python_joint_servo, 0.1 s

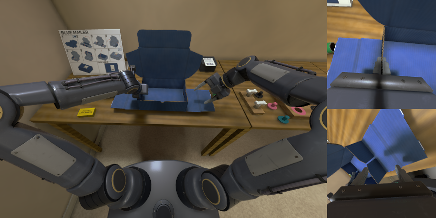R joints -16 10 -26 97 21 68 20, 450 -202 123, 17 55 -82, -57 -63 -53, 80. L joints 14 18 42 111 -65 46 59, 507 131 89, 59 -2 -81, -4 -100 -1, 2. Torso joints 297. Base. Head 0 53. Camera 46 0 542, 60 0 -80, 0 -100 0
right.servo_j([-0.288, 0.174, -0.461, 1.694, 0.365, 1.178, 0.348])
right.gripper.move(0.080)
left.servo_j([0.242, 0.315, 0.739, 1.933, -1.129, 0.797, 1.031])
left.gripper.move(0.002)
torso.move(0.297)
base.move(0.000, 0.000, 0.000)
head.move(-0.001, 0.926)

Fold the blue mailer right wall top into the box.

right.servo_j([-0.357, 0.013, -0.441, 1.859, 0.044, 0.932, 0.238])
left.servo_j([0.218, 0.391, 0.720, 1.833, -1.145, 0.823, 0.998])
left.gripper.move(0.000)
